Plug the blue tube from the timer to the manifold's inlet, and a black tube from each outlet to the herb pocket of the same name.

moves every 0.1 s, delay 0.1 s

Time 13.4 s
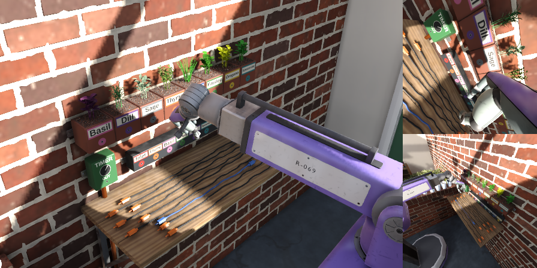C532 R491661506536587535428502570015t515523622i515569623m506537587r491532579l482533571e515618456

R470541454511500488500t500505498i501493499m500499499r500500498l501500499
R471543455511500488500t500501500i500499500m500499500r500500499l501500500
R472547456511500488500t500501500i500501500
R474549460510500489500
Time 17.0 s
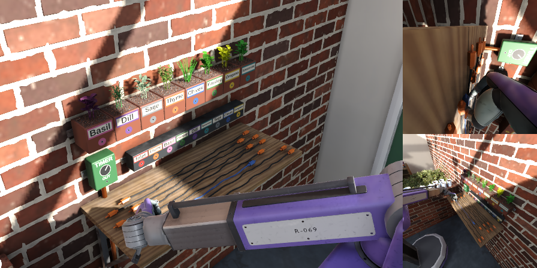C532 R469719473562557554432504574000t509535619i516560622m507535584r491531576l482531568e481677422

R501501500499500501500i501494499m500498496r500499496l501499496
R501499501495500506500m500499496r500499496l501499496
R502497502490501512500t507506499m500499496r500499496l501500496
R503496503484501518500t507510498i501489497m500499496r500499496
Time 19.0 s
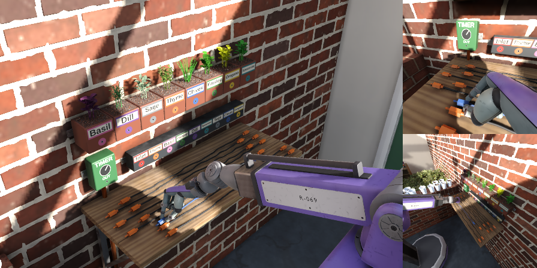C532 R471719474457579456433504574000t513537621i517558622m507534576r492529569l483531561e530671461

R500498501496500504500
R500494500499500501500
R500491500
R501492500t499510497i501493498m500499499r500500498l501500501
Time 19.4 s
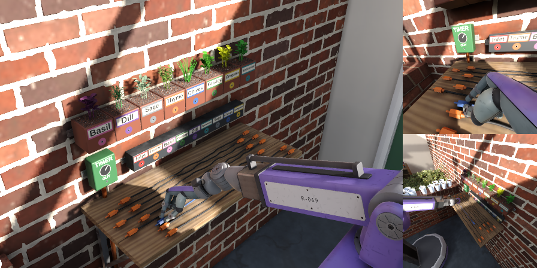C532 R471718475451572451432504574000t513538621i517557621m507534576r492529569l483531561e532673464

Rt502507499l501500500
Rt503507499i501494498m500499498r500500497
R500499500t503508498i501493498m500499497r500500496l501500499
Rt502510497i501492497m500499496l501501499
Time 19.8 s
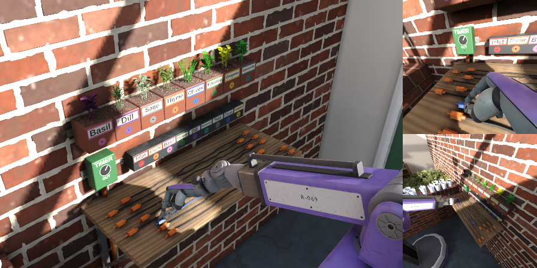C532 R471716475451572451432504574000t514543621i517553620m507533575r492529568l483530560e532672464

Rt502510496i501491497m500499496r500500496l501501498
Rt502511496i501490496l500500499
R501501500t502507497i501493498m501500500r500500499l500500501
R501504500t501497500i500503501m500501503r500500503l500501504
R501505500t501488501i499511502m500501507r499501510l500501511
Rt500486501i498513502m499502512l500500507
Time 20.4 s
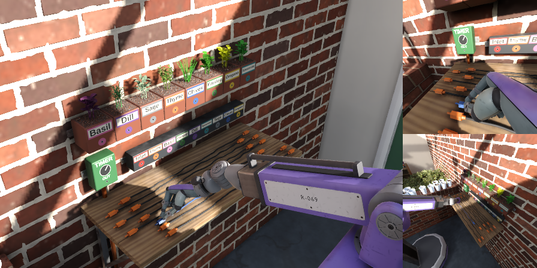C532 R471717475451572451432504574000t514543621i517554621m507533573r492529566l483531559e532672464

Rt499487501m500503511l500500505
R501499500t500494501r500501503l500501502
R501492500t500498500i500501500m500501504r500501503l500501502
R501482500i500499500l500501502
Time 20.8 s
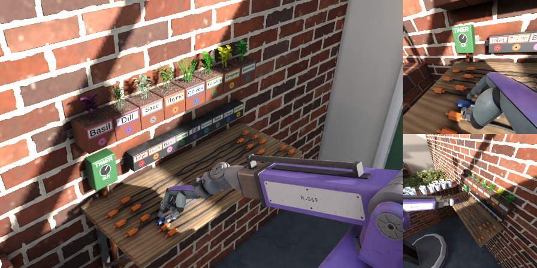C532 R471718475451572451432504574007t514529622i515567623m507536585r491530576l482531566e532673464

R501476500l500501504
R500477500
R500484500
Rl500500501
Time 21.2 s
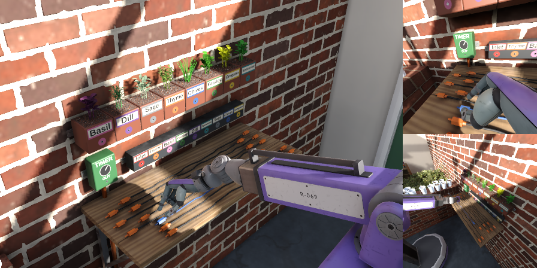C532 R471710475451572451433504574007t515529622i515566623m506536587r491531578l482532570e532667463

R501498500
hold
hold
R501490500502500498500
R500482499505500495500
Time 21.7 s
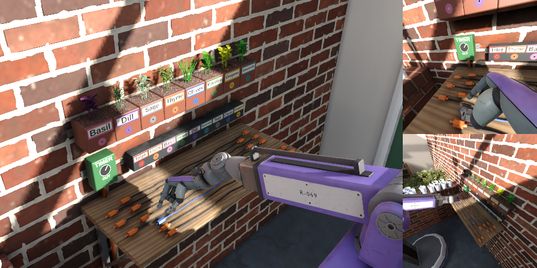C532 R471709475451572451432504574007t515529622i515566623m506536587r491531579l482532570e532665463

R499479498510499490500
R498482497515498484500
R497486497519498480500
R496490496521498479500
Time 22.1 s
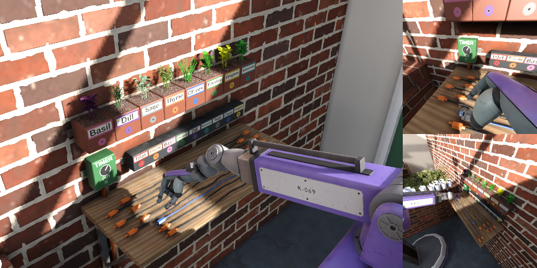C532 R470703474461583460432504573007t515529622i515566623m506536587r491531579l482532570e529656459

R496494496522498479500
R496497496523498478500
R497499497523498478500
R497500497522498478500
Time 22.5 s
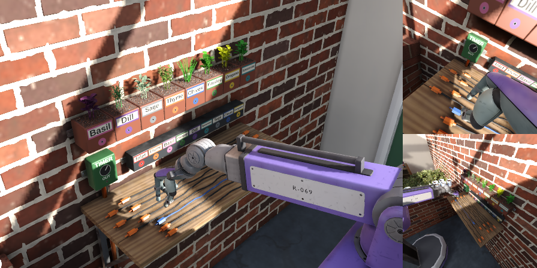C532 R470701474488598485431503572007t515529622i515566623m506536587r491531579l482532570e518647449

R497501496522498477500
R497502496522498477500
R497503496522498477500
R497504496522498478500
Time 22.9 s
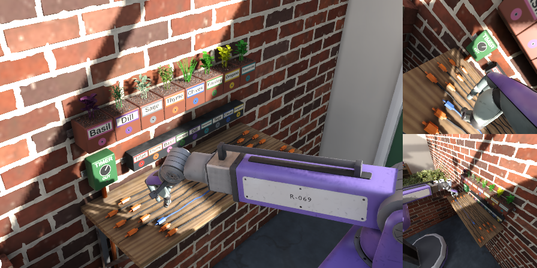C532 R469701473518597514430503572007t515529622i515566623m506536587r491531579l482532570e505647438

R497505496523498477500
R497506497522498478500
R497508497521498479500
R498508498519498481500
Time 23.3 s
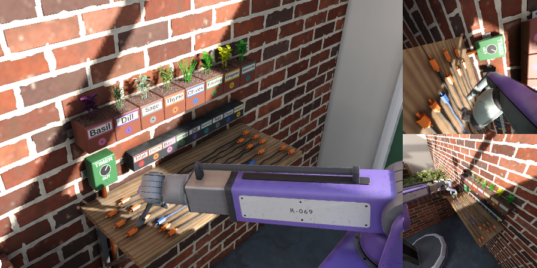C532 R469703473544580541429503571007t515529622i515566623m506536587r491531579l482532570e492654427

R499509498515498485500
R500509499510499490500
hold
R501502500501500498500
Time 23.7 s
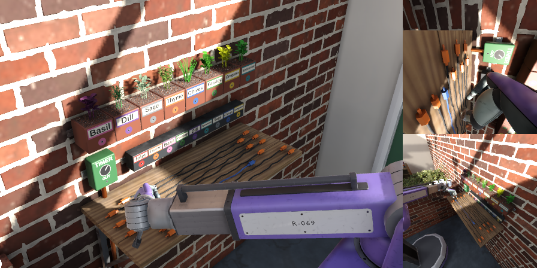C532 R468705472557559557428503570007t515529622i515566623m506536587r491531579l482532570e484665420

hold
hold
hold
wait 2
R502516501500501500500t500502501i500498500
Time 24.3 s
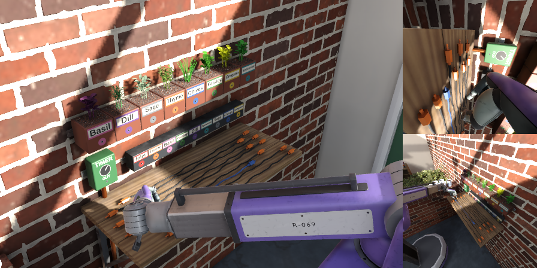C532 R468706472559557557428504570007t515529622i515566623m506536587r491531579l482532570e484666420

R502530501500502500500t501504499i501495499m500500499r500500498
R502533501t500501500i500499500r500500499
R501524501500501500500t500502500i500499500
R501516501t500505499i500496499m500500499r500499498l501500499
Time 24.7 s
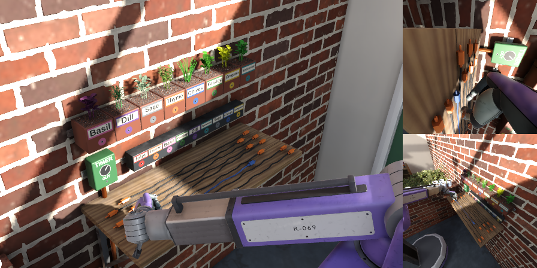C532 R468713473560557556429504571003t515531622i516563622m506536587r491531578l482532570e483673421

R501510500t501510497i501490498m500498496r500499496l501499496
R501506500t500499500i500501500m500500501r500500499l500500501
Rt501498501i499506501r500500501
Rt502502500i500501500m500501501r500500501l500500502
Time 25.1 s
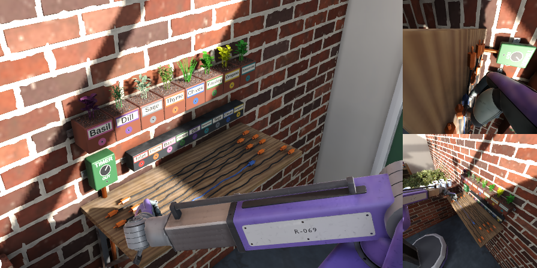C532 R468719473560557556430504571000t514536621i516560622m506535584r491531576l482532568e482677421

Rt503508498i501494499m500499496r500499496l501500497
Rt502512497i501489498m500498496l502499496
R501499500499500501500t501509498i501492499m500498496r500499496
R502498501495500505500t501504499i500497499m500498496r500499496l502500496
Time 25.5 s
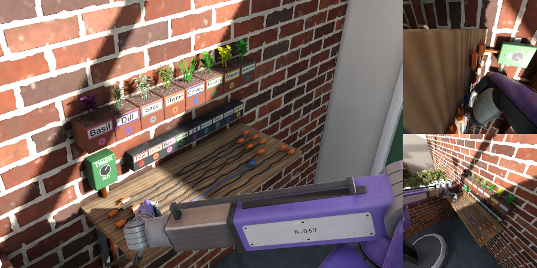C532 R468720473560557556430504571000t514536621i516562622m506535583r491530575l482532567e482678421

R502496502490501511500t501505499m500499496r500499496l501500496
R503495503484501517500m500499496r500499496
R504494503479501521500m500500497r500499496
R505494504476501523500
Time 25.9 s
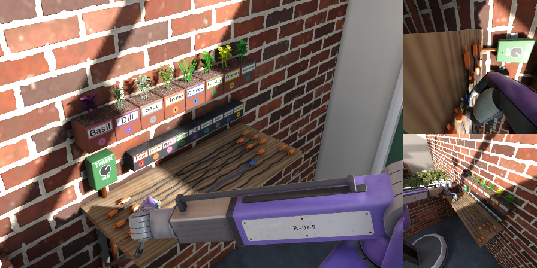C532 R468719473552570548430503571000t514536622i516562622m506533579r492529571l483531562e486672424

R505494504475501525500t501505498i500496499m500500498r500500497
R505496505476501525500t501506498i501495499m500500498
R505497505476501525500t501507497i501493498m500500497r500500497l501500499
R506498505476501524500t501508497i501492498m501499496r500500496l501500498
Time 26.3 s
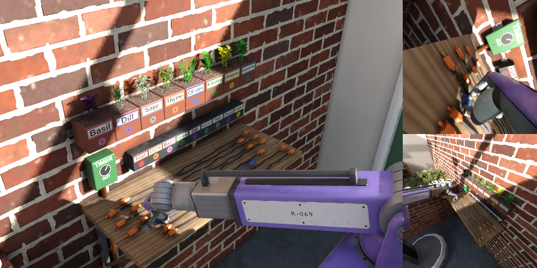C532 R469719473527594521430504571000t515537621i516562622m506533576r492529570l483531561e500662436

R506499504475502525500t501509496i501491498m501499496l500500497
R506500504477502523500t501510496i501490498m500499496r500500496
R505501504478501522500r500500496
R504502504480501521500i502489498m500500498l501500499
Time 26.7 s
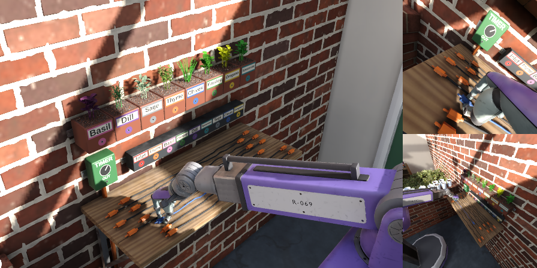C532 R470719473495599490430504571000t515538621i516562622m507532572r492529566l483531558e514661448

R504502504480501520500t501510496
R505503503480501520500
R504503503480501520500t501510497i501491498
R503503502482501518500t502511496i501490497
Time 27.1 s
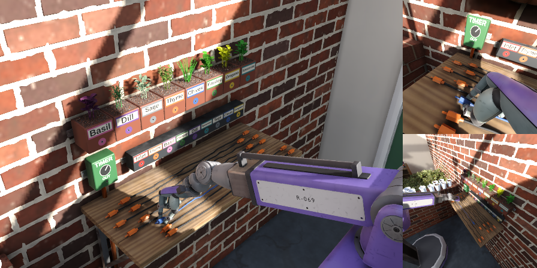C532 R470719474473591468430504571000t514537621i516561622m507532570r492529565l483531557e525667458

R502503501485501515500
R501500500491500509500
R501496500496500504500
R500491499t500509497i501491498
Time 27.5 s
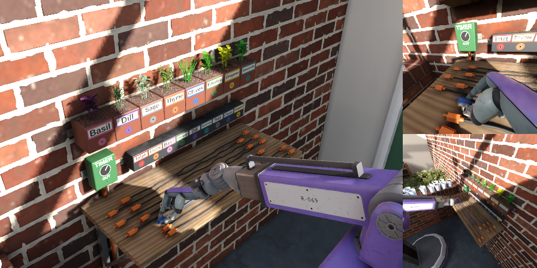C532 R470719474453573450430503571000t515538621i516562622m507532570r492529564l483531557e531674465

R501490499t500505499i501495499
R500493499t500504499i500496499m500500503r499501500l501500503
R501496500m500501504r499501501l500500504
Rm500501505r499501502l500500504
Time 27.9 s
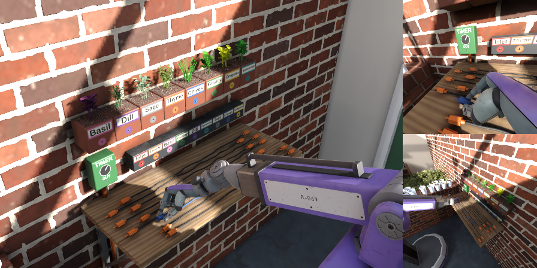C532 R470716474452572450430504571000t514537621i516562622m507532571r492529565l483531557e531672465

Rl500500504
hold
hold
R500490500t501507498i501493499r500500499l501500501
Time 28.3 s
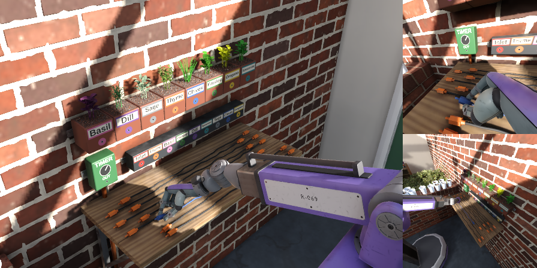C532 R470716474452572450430504571000t514537621i516562622m507533575r492530568l482531560e531672465

R499480500500502499500m500500499r500500497l501500500
R494468501501509498500m500499498l501500499
R489463502501516496500i501492498m500499497r500500496
R485466503502522494500t501508497l501500499
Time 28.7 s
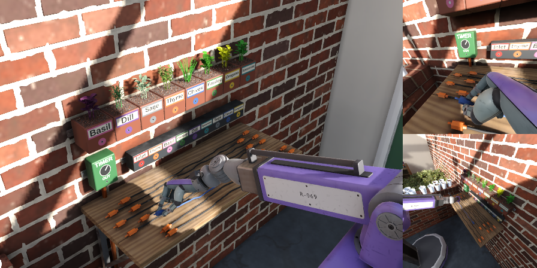C532 R469710475452573452433504574000t514537622i516562622m507533575r492530567l483531560e531666463

R483475503502524494500t501510496i501491498m500500498r500500497l501500499
R483485502502524494500t502512496i502489498m500500498
R484491501502523495500t502513495i502487497m500500498l501500499
R485494501502523495500t502514494i502485496r500500498
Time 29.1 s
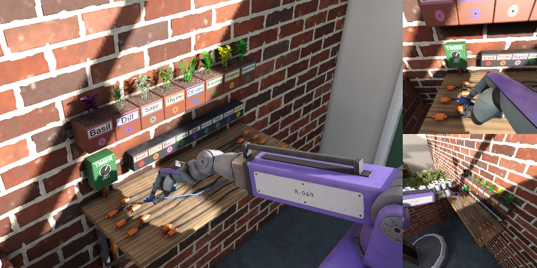C532 R463700476446578469458507590000t514538621i516562622m507533572r492529565l483531558e523655453

R485496500502523494500t503517493i502485496m500500499
R485498500502526493500t503518492i503484495
R485499499503529492500
R485499498503530492500
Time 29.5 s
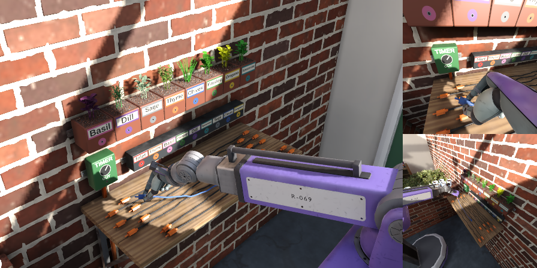C532 R457699477446583487487507599000t514538621i516561622m507533571r492529564l483530557e512652444

R486500497503530492500
R485501498502531492500
R484501499502531492500
R482502501502531492500
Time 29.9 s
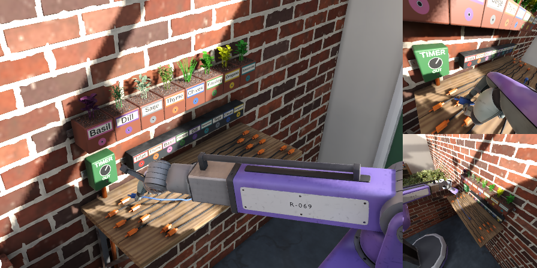C532 R451699477454588510528503596000t514538621i517561622m507533570r492529564l483530557e492651435

R479502504502531492500
R472502510502530492500
R467502516501527492500
R469502521500520494500t504517493
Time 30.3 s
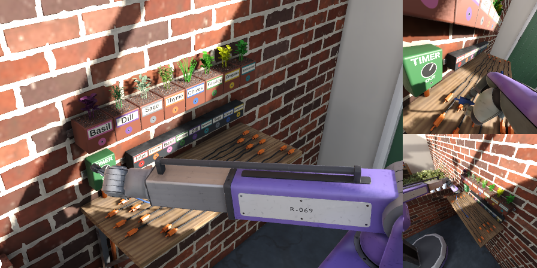C532 R445699478468591527559497580000t514538621i517561622m507533570r492529564l483530557e467652433

R474501522500512496500
R480500520
R485499515t504514494i501486496m500500499
R492499508500500500500t504509497i500492498
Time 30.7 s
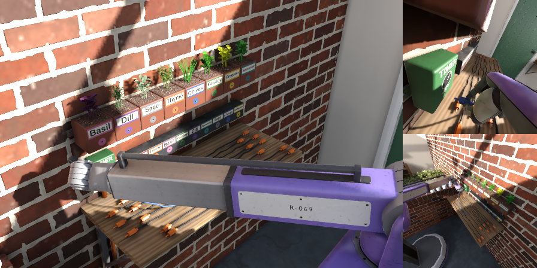C532 R432700487483593534577491564000t514538621i517561622m507533570r492529564l483530557e446654442

R498499503t503507498i499494499
Rm500500501
hold
Ri501492498l501501501
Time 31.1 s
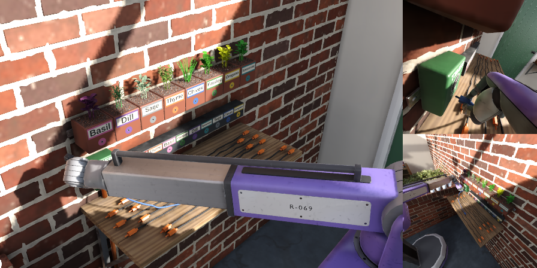C532 R430700489483593534577491564000t516538621i516563622m507533570r492529564l483530557e443654444

hold
hold
hold
hold
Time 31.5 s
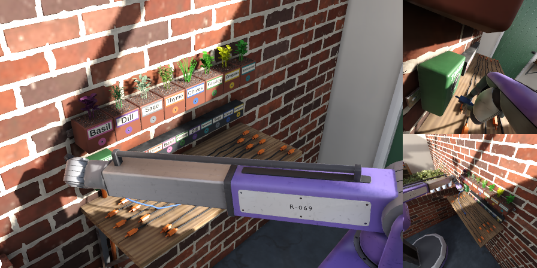C532 R430700489483593534577491564000t516538622i516562622m507533571r492529564l483531557e443654444

R501498500
R500497501
R499497502
R498498504
R497499504t500508497i501493499
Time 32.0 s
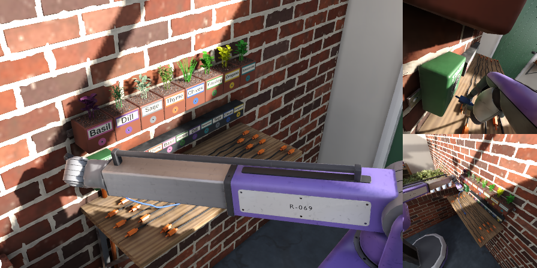C532 R430700489483593534577491564000t516538622i516562622m507533571r492529564l483531557e443654444

R497499504
R497499504
R497499504
hold
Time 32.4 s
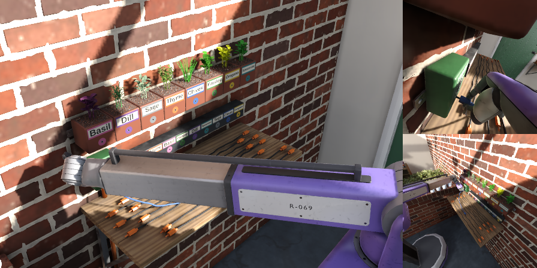C532 R428700491483593534577491564000t515538621i516562622m507533571r492529564l483531557e441654446

R499499502t502509497i501490498
Rt503511496i502488497
Rt503513495i502487497m500500499
Rt504514494i502485496
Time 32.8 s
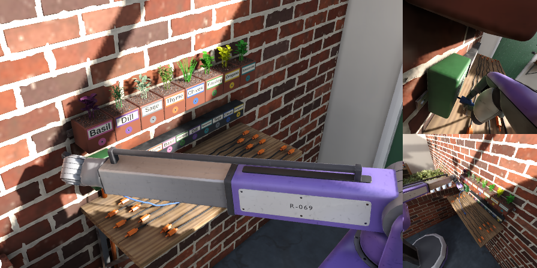C532 R427700491483593534577491564000t513538621i516562622m507533571r492529564l483531557e441654446

Rt504516493i503483495
Rt504517493i503482495
Rt504516493
Rl501500500
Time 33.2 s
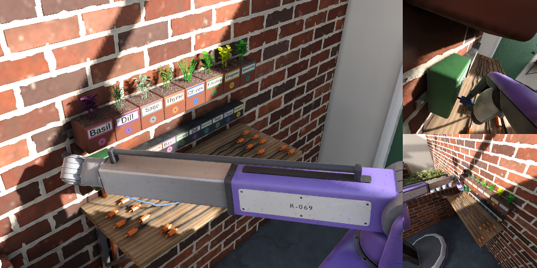C532 R428700491483593534577491564000t514539621i516562622m507533570r492529564l483531557e441654446

R500499502
R499499504
R499499505
hold
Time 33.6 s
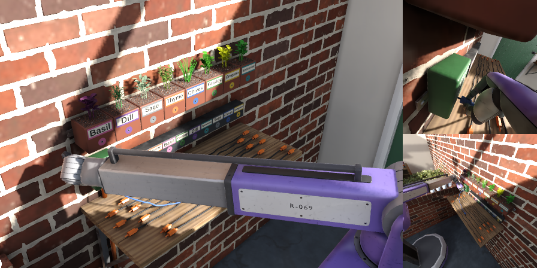C532 R427700492483593534577491564000t513539621i516562622m507533570r492529564l483531557e441654446

R501500501503499503500
R502500499509498508500
R503501498515498513500t507516493i503483495
R504501498517498515500
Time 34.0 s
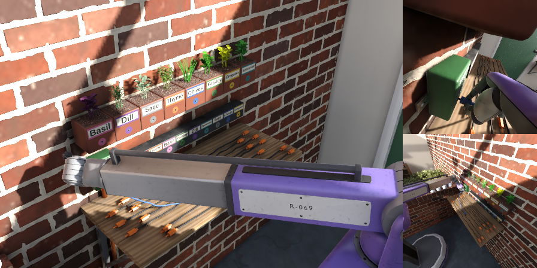C532 R427700492479590537576491564000t513539621i516562622m507533570r492529564l483531557e443655445

R503501498517498515500
R503501498517498515500
R503501498517498515500
R503501499518498515500
